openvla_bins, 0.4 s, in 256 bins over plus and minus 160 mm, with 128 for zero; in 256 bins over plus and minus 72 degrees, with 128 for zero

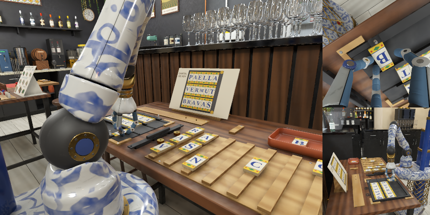R -147 94 786, -8 93 37, 25 -34 91, 41, tips 0 -15 146, 47 27 146, -14 8 147. Base. Camera 291, -4 -97 -25

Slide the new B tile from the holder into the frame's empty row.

107 123 148 128 128 128 73 128 128 128 128 128 128 128 128 128 128 128 128
